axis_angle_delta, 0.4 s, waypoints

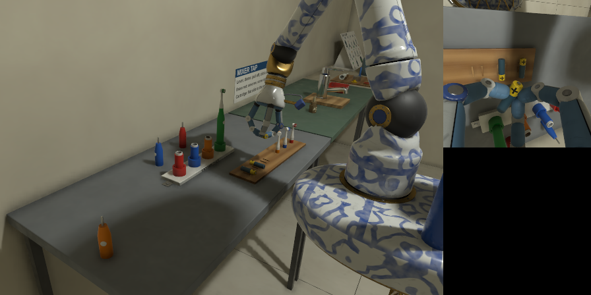R 391 -94 910, 3 37 -93, 52 79 33, 9, tips 0 -19 133, 7 5 133, -7 5 133. Base. Camera 40 739 1274, 46 -79 -41, -86 -51 4

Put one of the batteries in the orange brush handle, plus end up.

position: 1.5 2.7 3.3; rotation: 0.67 0.05 -0.74 26.3; gripper: 0.0; thumb: 0.0 0.4 -0.2; index: -0.4 -0.4 -0.4; middle: 0.4 -0.4 -0.4
